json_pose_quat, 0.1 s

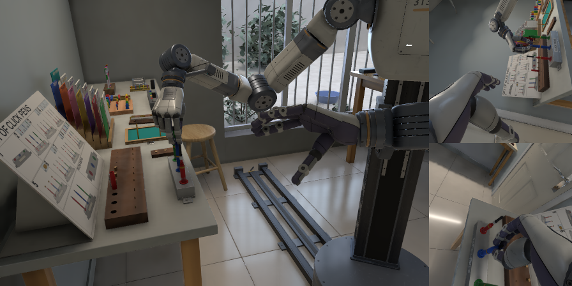R 383 -604 130, 0 0 -100, 97 23 0, 5, tips 15 36 124, 23 55 125, 6 56 125, -10 40 59, -21 40 54. L 563 -299 208, 48 -71 -52, 51 71 -49, 96, tips 15 12 123, 21 -106 124, 4 -106 125, -13 -107 122, -28 -104 102. Base. Camera 1085 -207 453, -85 -35 -39, -36 93 -4
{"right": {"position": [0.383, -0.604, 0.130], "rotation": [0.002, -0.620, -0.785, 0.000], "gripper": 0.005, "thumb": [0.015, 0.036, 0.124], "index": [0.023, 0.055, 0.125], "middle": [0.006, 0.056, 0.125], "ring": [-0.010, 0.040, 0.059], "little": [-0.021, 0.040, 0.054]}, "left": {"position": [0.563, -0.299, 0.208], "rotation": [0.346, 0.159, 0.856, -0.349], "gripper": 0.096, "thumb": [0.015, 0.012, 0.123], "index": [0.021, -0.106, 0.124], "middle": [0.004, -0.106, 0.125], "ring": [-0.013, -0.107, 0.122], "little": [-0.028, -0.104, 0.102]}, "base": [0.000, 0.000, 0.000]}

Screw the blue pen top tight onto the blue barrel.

{"right": {"position": [0.384, -0.603, 0.130], "rotation": [0.002, -0.794, -0.608, 0.000], "gripper": 0.000, "thumb": [0.015, 0.045, 0.122], "index": [0.023, 0.052, 0.124], "middle": [0.006, 0.053, 0.123], "ring": [-0.010, 0.041, 0.057], "little": [-0.021, 0.041, 0.052]}}
